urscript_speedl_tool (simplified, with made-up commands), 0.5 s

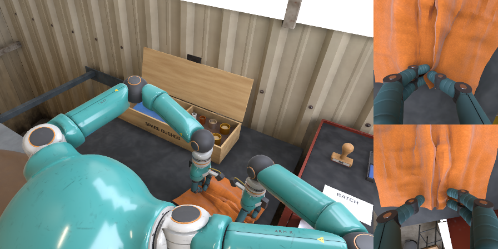R 209 763 491, 0 100 1, 67 -1 74, 40, tips 0 -29 146, 12 28 147, -12 28 146. L 61 773 604, 1 100 0, -56 0 -83, 0, tips 0 -6 141, 12 -19 145, -12 -21 145. Base. Camera 789, 1 62 78, 100 -2 0

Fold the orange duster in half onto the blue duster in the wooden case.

right: speedl(in_tool([-0.001, -0.006, 0.008, 0.00, 0.00, 0.00]), a=5)
right: rq_move(155)
right: set_thumb([0.000, -0.004, 0.000])
right: set_index([0.000, 0.005, 0.000])
right: set_middle([0.000, 0.004, 0.000])
left: speedl(in_tool([0.000, 0.000, 0.000, 0.00, 0.00, 0.00]), a=5)
left: rq_move(255)
left: set_thumb([0.000, 0.000, 0.000])
left: set_index([0.000, 0.000, 0.000])
left: set_middle([0.000, 0.000, 0.000])
set_base([0.000, 0.000, 0.000])
